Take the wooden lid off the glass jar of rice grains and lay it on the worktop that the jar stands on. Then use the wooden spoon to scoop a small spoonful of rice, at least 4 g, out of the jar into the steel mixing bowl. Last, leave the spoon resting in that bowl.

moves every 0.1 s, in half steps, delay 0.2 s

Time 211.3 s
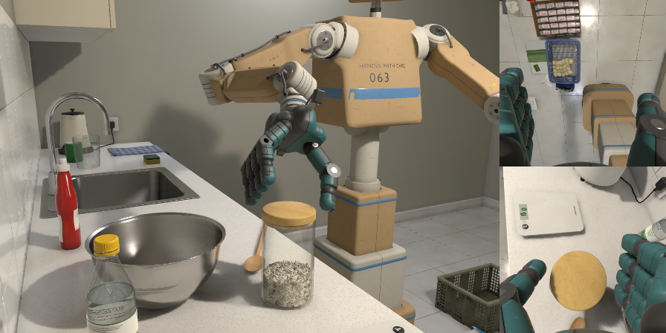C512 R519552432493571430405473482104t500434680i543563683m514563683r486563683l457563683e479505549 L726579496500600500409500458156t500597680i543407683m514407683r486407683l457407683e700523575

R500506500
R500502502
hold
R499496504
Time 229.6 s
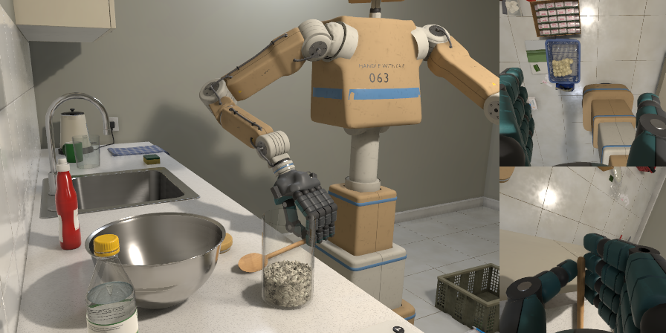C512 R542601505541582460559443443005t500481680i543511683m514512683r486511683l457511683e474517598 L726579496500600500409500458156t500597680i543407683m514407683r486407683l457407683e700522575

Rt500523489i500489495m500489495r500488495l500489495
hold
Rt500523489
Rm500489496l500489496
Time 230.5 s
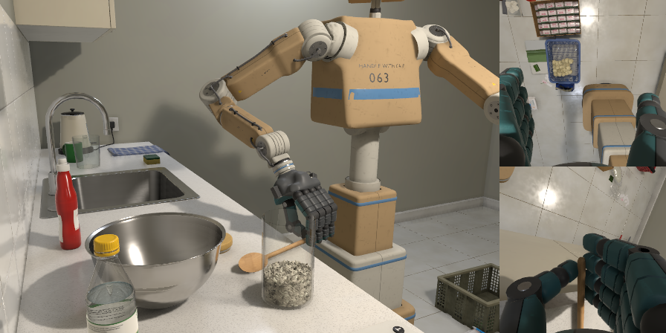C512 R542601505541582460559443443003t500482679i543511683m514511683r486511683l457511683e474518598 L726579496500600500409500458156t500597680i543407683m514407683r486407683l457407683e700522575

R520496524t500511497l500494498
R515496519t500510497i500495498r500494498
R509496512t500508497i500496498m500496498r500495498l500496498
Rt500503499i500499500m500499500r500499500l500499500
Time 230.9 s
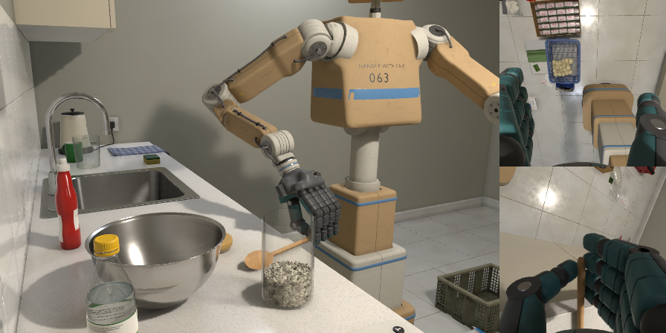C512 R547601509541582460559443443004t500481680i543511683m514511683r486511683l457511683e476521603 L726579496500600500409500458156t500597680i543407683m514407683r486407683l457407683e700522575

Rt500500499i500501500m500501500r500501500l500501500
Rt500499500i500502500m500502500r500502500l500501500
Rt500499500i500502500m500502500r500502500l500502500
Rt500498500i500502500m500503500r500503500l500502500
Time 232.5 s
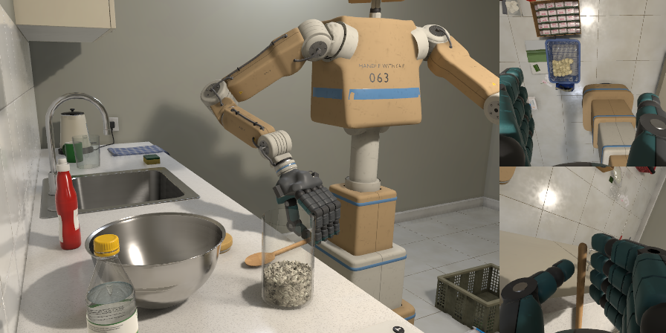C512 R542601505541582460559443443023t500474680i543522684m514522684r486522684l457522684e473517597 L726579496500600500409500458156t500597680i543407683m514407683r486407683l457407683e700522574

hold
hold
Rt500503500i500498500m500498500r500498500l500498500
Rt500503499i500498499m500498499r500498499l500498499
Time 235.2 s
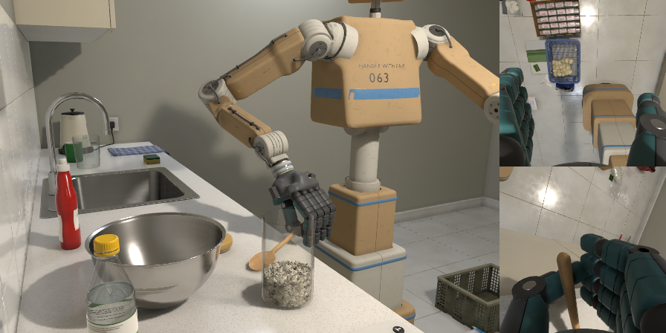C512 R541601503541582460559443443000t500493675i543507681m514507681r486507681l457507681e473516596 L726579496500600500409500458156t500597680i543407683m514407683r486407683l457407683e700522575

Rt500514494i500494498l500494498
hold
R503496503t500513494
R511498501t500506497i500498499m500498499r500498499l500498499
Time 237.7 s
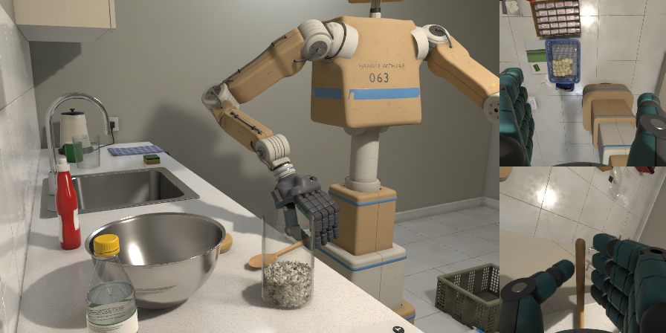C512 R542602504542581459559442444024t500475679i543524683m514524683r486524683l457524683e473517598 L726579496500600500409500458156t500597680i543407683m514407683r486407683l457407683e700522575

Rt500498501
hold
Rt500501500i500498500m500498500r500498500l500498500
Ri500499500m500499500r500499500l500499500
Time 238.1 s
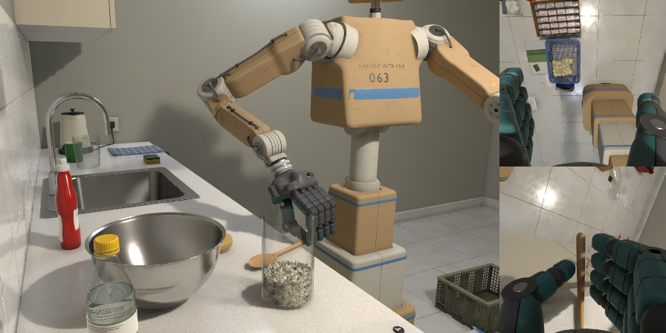C512 R541600505542581459559442444022t500475680i543522683m514522683r486522683l457522683e472514597 L726579496500600500409500458156t500597680i543407683m514407683r486407683l457407683e700522575

Rt500505499i500498500m500498500r500498500l500498500
Rt500501500i500501500m500501500r500501500l500501500
Rt500504499i500498500m500498500r500498500l500498500
Rt500500501i500499500m500499500r500499500l500499500
Rt500502500
Rt500500501i500499500m500499500r500499500l500499500
Rt500504500i500496500m500496500r500496500l500496500
hold
Rt500505500i500496500m500496500r500496500l500496500
Rt500504500i500496500m500496500r500496500l500496500
Rt500501500i500496500m500496500r500496500l500496500
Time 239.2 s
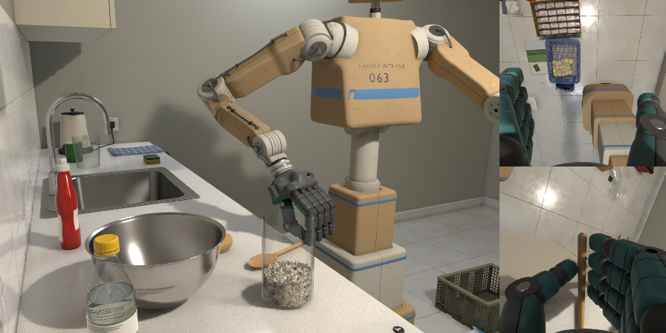C512 R541600505542581459559442444012t500480680i543518683m514518683r486518683l457518683e472515597 L726579496500600500409500458156t500597680i543407683m514407683r486407683l457407683e700522575

Rt500499500i500501500m500501500r500495500l500495500
Rt500502499i500500499m500500499r500500499l500500499
Rt500507497i500499499m500499499r500499499l500499499
Rt500511496i500497499m500497499r500497499l500497499
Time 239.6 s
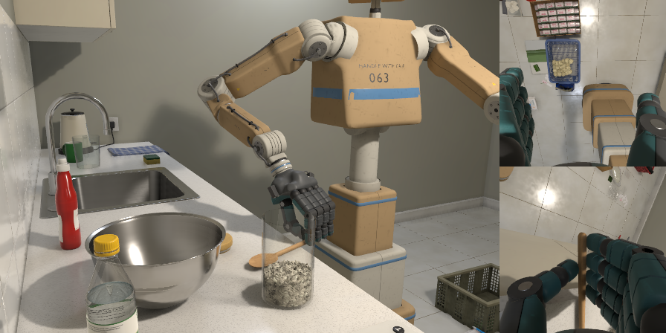C512 R541600505542581459559442444010t500480681i543515684m514515684r486515684l457515684e472515597 L726579496500600500409500458156t500597680i543407683m514407683r486407683l457407683e700522575

Rt500512496i500496499m500496499r500496499l500496499
Rt500510497
hold
hold
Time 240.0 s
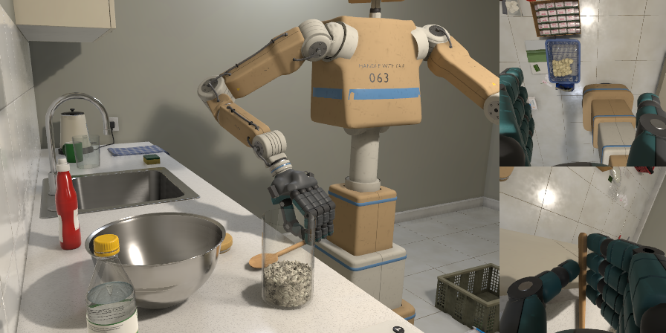C512 R541601505542581459559442444008t500483680i543516683m514516683r486516683l457516683e472515597 L726579496500600500409500458156t500597680i543407683m514407683r486407683l457407683e700522575

Rt500514494i500493498m500493498r500493498l500493498
Rt500519491i500491496m500491496r500491496l500491496
Rt500520491
Ri500491496m500491496r500491496l500491496
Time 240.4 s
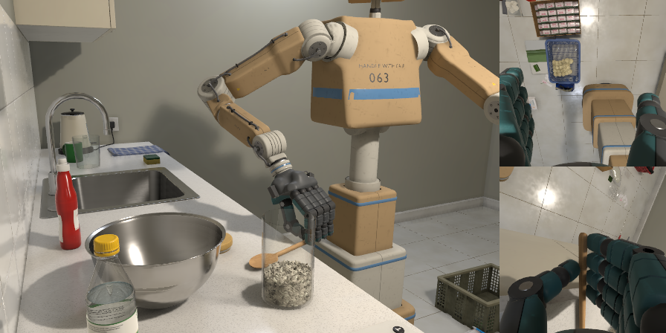C512 R541601505542581459559442444007t500483680i543515683m514515683r486515683l457515683e472515597 L726579496500600500409500458156t500597680i543407683m514407683r486407683l457407683e700522575

Ri500491497m500491497r500491497l500491497
hold
hold
R500490502
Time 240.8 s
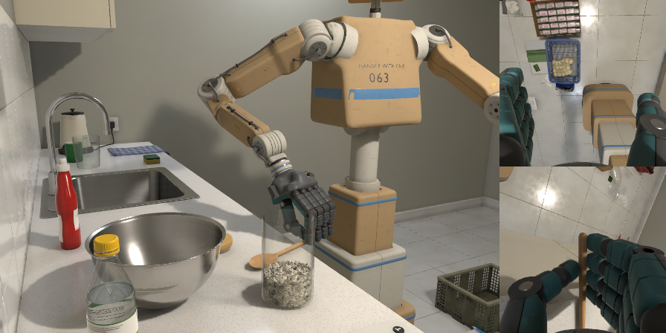C512 R541601505542581459559442444006t500483679i543515683m514515683r486515683l457515683e472515597 L726579496500600500409500458156t500597680i543407683m514407683r486407683l457407683e700522575

R500480502
R499470496500506498500
R499464488501512498500
R500462475501520496500
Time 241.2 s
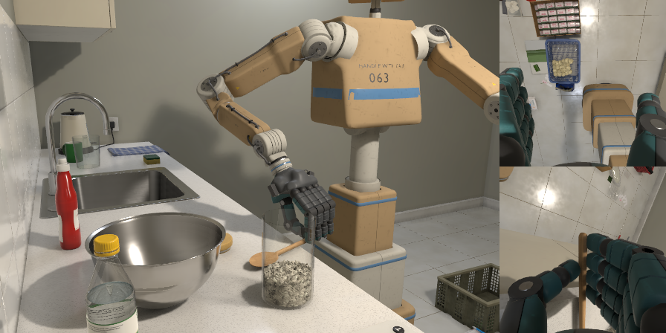C512 R541598504542581459558442443006t500483679i543515683m514515683r486515683l457515683e470511595 L726579496500600500409500458156t500597680i543407683m514407683r486407683l457407683e700522575

R497460466500526494500
R496462462502532491500
R495466458502536491500
R495466456502536491500
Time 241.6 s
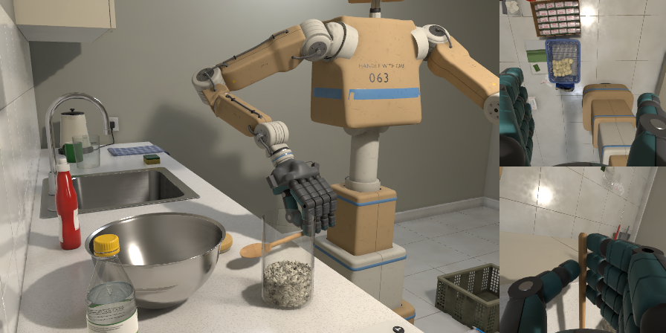C512 R540590498538580454545440434006t500483679i543515683m514515683r486515683l457515683e467504589 L726579496500600500409500458156t500597680i543407683m514407683r486407683l457407683e700522575

R496464453502536491500
R500460452499536490500
R506454451499534488500
R512446449498532486500
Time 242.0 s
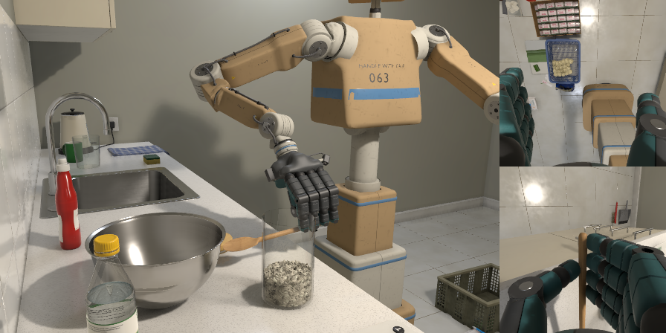C512 R538584487531579447521440423006t500483679i543515683m514515683r486515683l457515683e467503582 L726579496500600500409500458156t500597680i543407683m514407683r486407683l457407683e700522575

R515440447498532484500
R519434444497532480500
R521430443495532479500
R520424441493530479500
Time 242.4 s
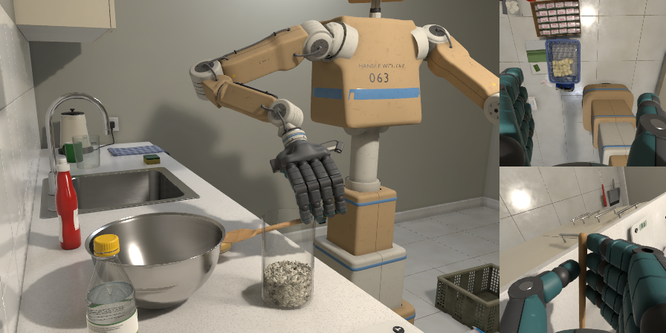C512 R541572475526575439494439421006t500483679i543515683m514515683r486515683l457515683e468501572 L726579496500600500409500458156t500597680i543407683m514407683r486407683l457407683e700522575

R520420441493528479500
R518418442493528479500
R514418441490528478500
R510414442488528478500
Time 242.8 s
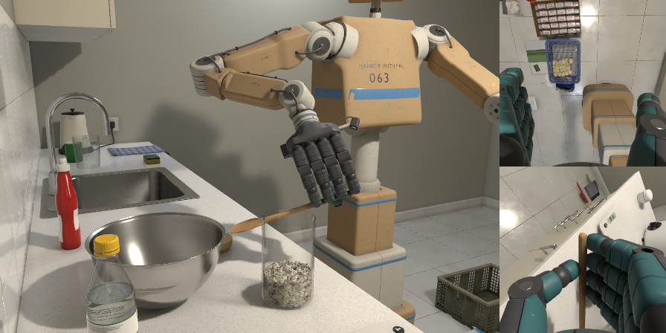C512 R545556460523569431466439428006t500483679i543515683m514515683r486515683l457515683e470497562 L726579496500600500409500458156t500597680i543407683m514407683r486407683l457407683e700523575

R508410444489526480500
R506408449487524481500
R502408452487522481500
R498408451487522483500
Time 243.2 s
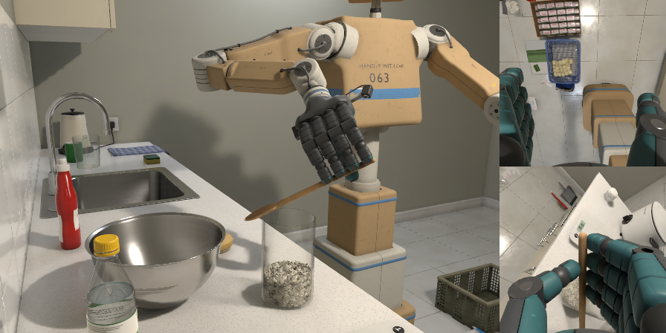C512 R547538447519560423443443441006t500483679i543515683m514515683r486515683l457515683e473494553 L726579496500600500409500458156t500597680i543407683m514407683r486407683l457407683e700523575

R495410450485522483500
R491418449483524482500
R488424445482524480500
R486432446482524480500
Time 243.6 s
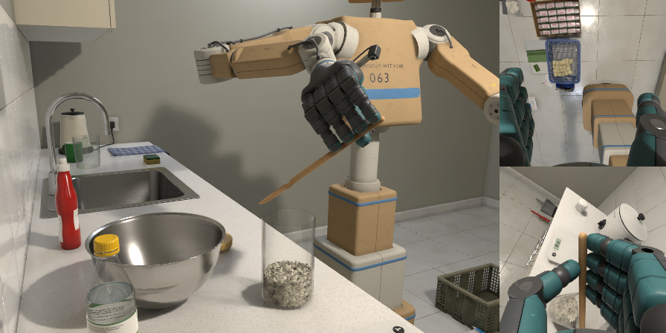C512 R547519434513550415426447458006t500483679i543515683m514515683r486515683l457515683e476492545 L726579496500600500409500458156t500597680i543407683m514407683r486407683l457407683e700523575

R485440448482524480500
R485454456483520482500
R487468466484516486500
R491484482489510490500
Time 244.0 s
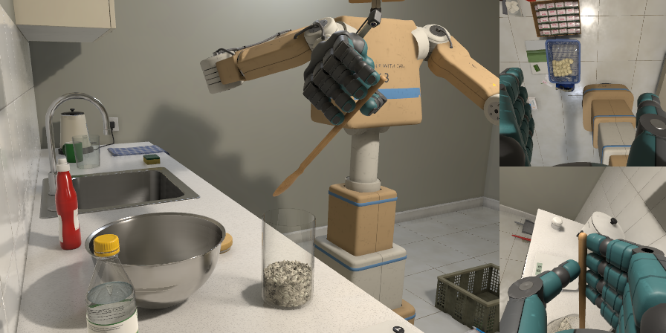C512 R543506422504539408413456477006t500483679i543515683m514515683r486515683l457515683e483499539 L726579496500600500409500458156t500597680i543407683m514407683r486407683l457407683e700523575

R494494493492506494500
R496498501
Rt500518492
R499496504
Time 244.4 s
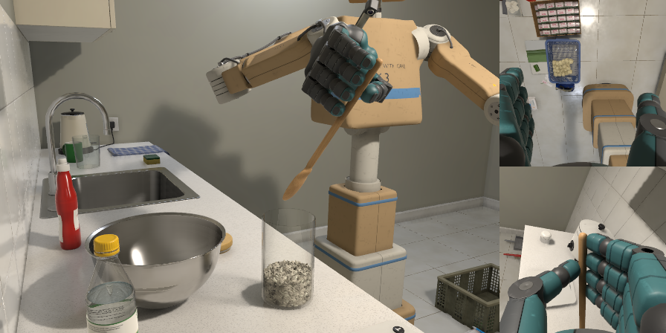C512 R542503417500533405409461486006t500483679i543515683m514515683r486515683l457515683e485503538 L726579496500600500409500458156t500597680i543407683m514407683r486407683l457407683e700523575

hold
R499498504
R494508510497500495500
R485524514493500489500
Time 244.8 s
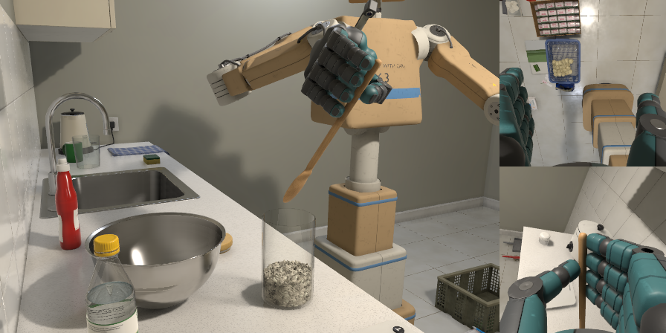C512 R542504417500532405409461486006t500483679i543515683m514515683r486515683l457515683e485504538 L726579496500600500409500458156t500597680i543407683m514407683r486407683l457407683e700523575

R474540521488500485500
R467554525485500481500
R468560527484500479500
R470560526487500481500
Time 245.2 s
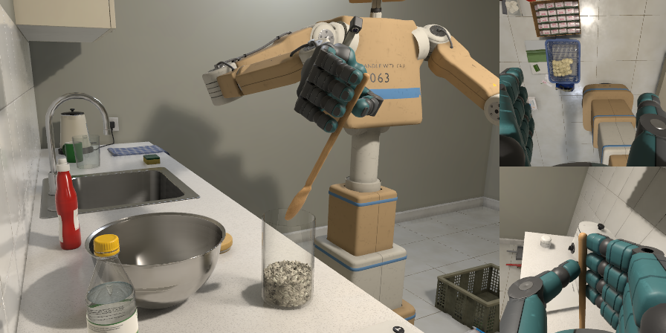C512 R537513420503524403405471489006t500483679i543515683m514515683r486515683l457515683e480505547 L726579496500600500409500458156t500597680i543407683m514407683r486407683l457407683e700523575

R475558523490500484500
R480554518491500488500
R483550515494500491500
R485546512497502495500
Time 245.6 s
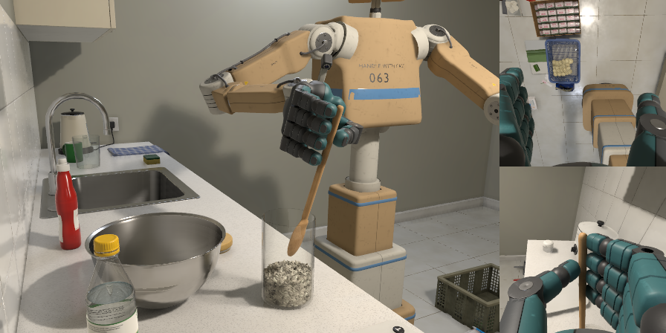C512 R531526424506515401402482491006t500483679i543515683m514515683r486515683l457515683e479514558 L726579496500600500409500458156t500597680i543407683m514407683r486407683l457407683e700523575

R492536510503500503500
R501526504509500512500
R511516495513500519500
R516510492516502523500
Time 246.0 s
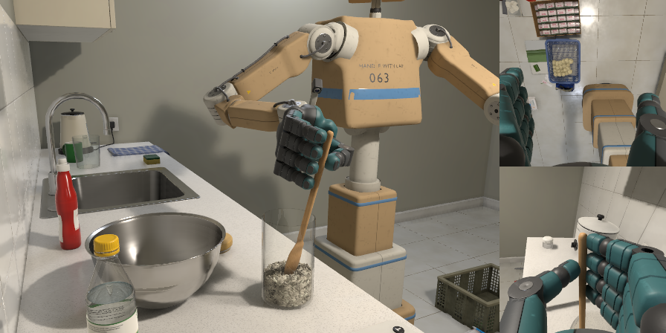C512 R530536425506517402402480491006t500483679i543515683m514515683r486515683l457515683e481520561 L726579496500600500409500458156t500597680i543407683m514407683r486407683l457407683e700523575

R517510494516500523500
R514514497513498519500
R503518503509500510500
R496520507503500505500
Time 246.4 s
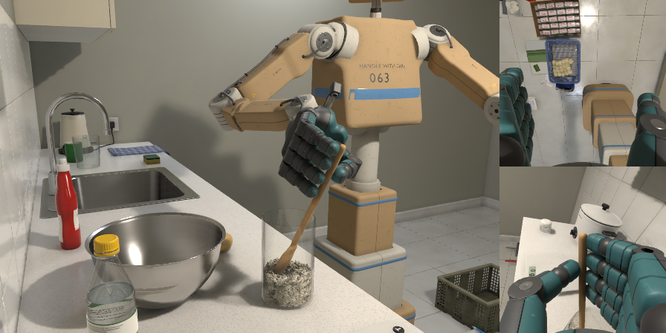C512 R533540423502528404407466488006t500483679i543515683m514515683r486515683l457515683e486524557 L726579496500600500409500458156t500597680i543407683m514407683r486407683l457407683e700523575

R494514508503500505500
R500504502503500505500
R516484492507500513500
R532468481514500521500
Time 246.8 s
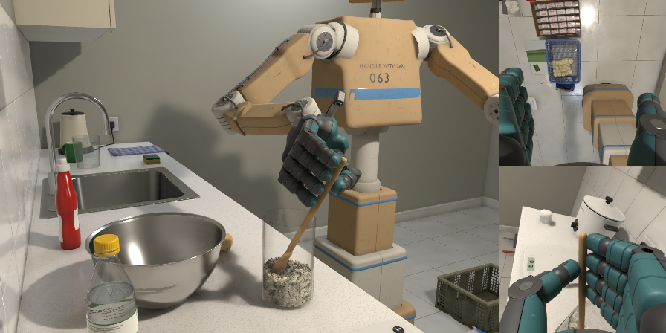C512 R533543423501530405408464487006t500483679i543515683m514515683r486515683l457515683e487526557 L726579496500600500409500458156t500597680i543407683m514407683r486407683l457407683e700523575

R545464472520500528500
R548472471522500529500
R547484474521500532500
R541494475521500532500
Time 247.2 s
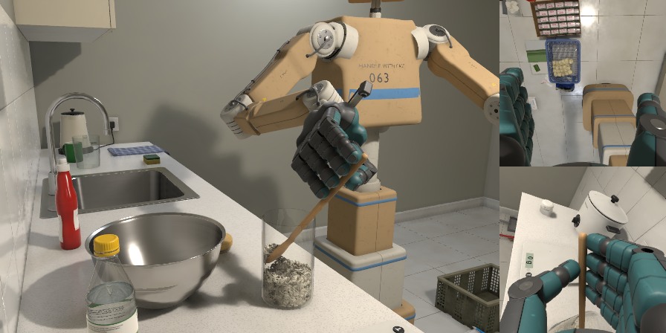C512 R541539417495542409415450482006t500483679i543515683m514515683r486515683l457515683e498529544 L726579496500600500409500458156t500597680i543407683m514407683r486407683l457407683e700523575

R538504478520500530500
R536512478520500530500
R532520479520500530500
R530522480521500532500
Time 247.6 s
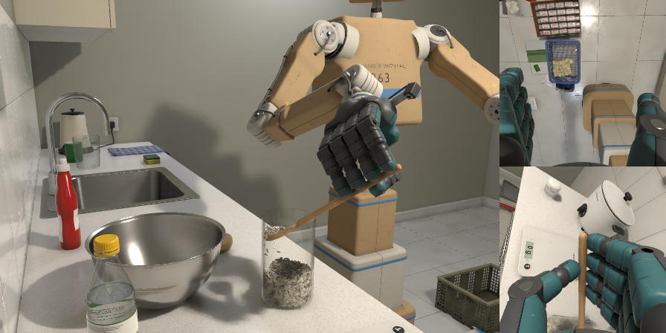C512 R550541411484554417428436472006t500483679i543515683m514515683r486515683l457515683e518533532 L726579496500600500409500458156t500597680i543407683m514407683r486407683l457407683e700523575

R529528482521502532500
R529532484520502530500
R528536487520500530500
R526536487518500530500
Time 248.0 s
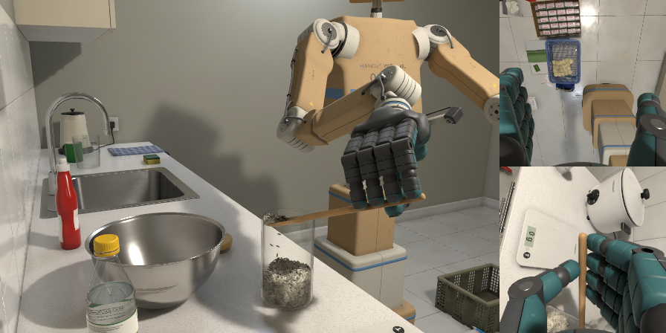C512 R556548406471561427444427461006t500483679i543515683m514515683r486515683l457515683e537533525 L726579496500600500409500458156t500597680i543407683m514407683r486407683l457407683e700523575

R522534488518500530500
R520528491520500528500
R515520494516500523500
R510514498511500518500t500517493i500490496m500490496r500490496l500490496
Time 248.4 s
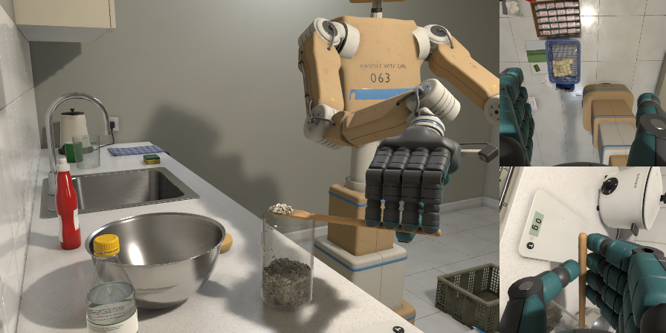C512 R562557403457564436461423449006t500483679i543515683m514515683r486515683l457515683e553529519 L726579496500600500409500458156t500597680i543407683m514407683r486407683l457407683e700523575

R504506501
hold
hold
hold
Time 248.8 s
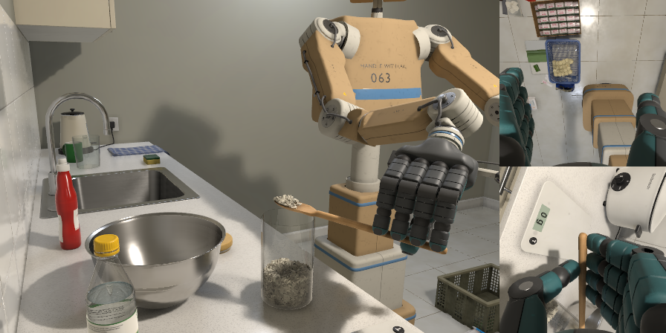C512 R563559402452564440467423445006t500483680i543515683m514515683r486515683l457515683e558527517 L726579496500600500409500458156t500597680i543407683m514407683r486407683l457407683e700524575

hold
hold
hold
R499494504
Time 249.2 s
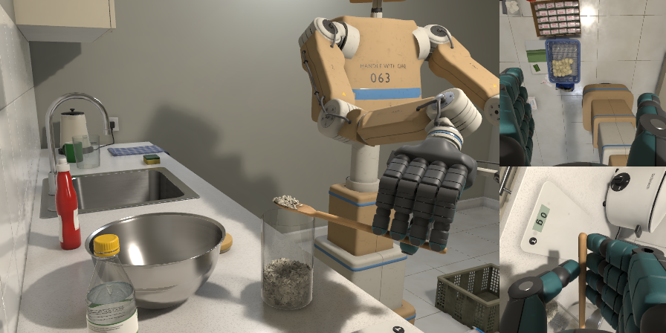C512 R563559402452564439467423445006t500483680i543515683m514515683r486515683l457515683e558527517 L726579496500600500409500458156t500597680i543407683m514407683r486407683l457407683e700523575

R488494503500502502500
R478494502
R460494498500504500500
R441494494
